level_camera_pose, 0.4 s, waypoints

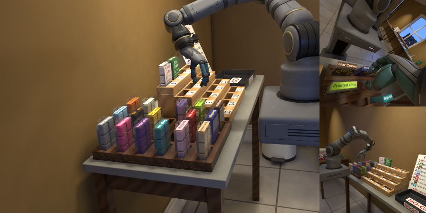R 102 282 1045, 0 100 -1, 51 -1 -86, 34, tips 12 16 105, 18 63 106, 4 63 105. Base. Camera 1259, -3 32 95, 100 10 0
R526570511500600499551499414034t500500500i500500500m500500500 B500500500

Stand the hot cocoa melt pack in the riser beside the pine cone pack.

R530579498500600500587500451034t500499500
